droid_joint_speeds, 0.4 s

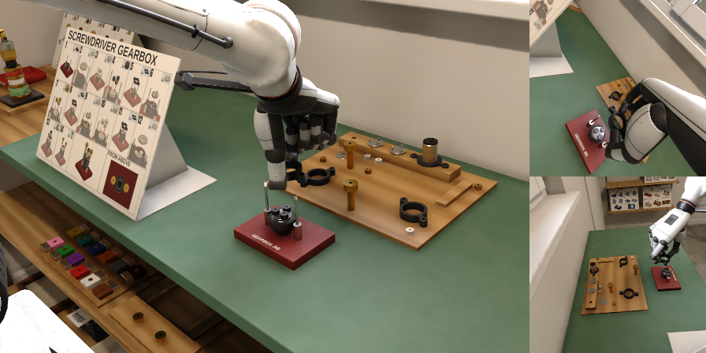R joints 21 -3 122 29 50 -89, 545 -58 117, 2 0 -100, 88 48 1, 23, tips 24 37 154, 24 98 156, 9 64 89, -14 60 79, -31 60 72. Torso joints 391. Base. Camera -20 -633 566, 58 65 -49, 71 -70 -8

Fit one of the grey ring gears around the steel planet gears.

[0.07, 0.04, 0.05, 0.04, 0.19, -0.46, 0.94, 0.000, 0.000, 0.000, 0.000, 0.000, 0.000, 0.000, 0.000, 0.000, 0.000, 0.000, 0.000, 0.000, 0.000, 0.000, 0.000, 0.000, 0.000, 0.000]
